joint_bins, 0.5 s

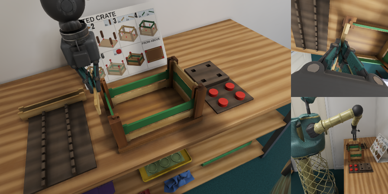R joints 112 18 57 108 104 60 -78, 655 60 1014, 1 1 -100, -37 -93 -1, 6. Torso joints 754. Base. Camera 213 162 1361, 60 -37 -71, -60 -79 -9

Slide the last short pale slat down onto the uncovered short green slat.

129 135 127 136 125 129 107 1 128 128 128 128
